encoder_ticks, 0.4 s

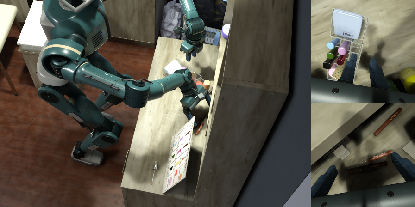R joints 97 21 -126 87 -120 64 111, 592 -169 61, 51 -28 -82, -49 -87 -1, 110. L joints 107 17 -121 84 -69 68 -156, 503 78 126, -1 1 -100, 57 82 1, 26. Torso joints 338. Base. Camera 556 -1139 1722, -9 51 -86, 98 18 1
3154,2284,618,3032,684,2775,3307,110,3271,2240,668,3005,1261,2821,268,26,338,0,0,2048

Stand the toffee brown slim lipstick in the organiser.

3106,2286,637,3017,643,2779,3315,110,3270,2241,668,3005,1260,2820,268,26,338,0,0,2048
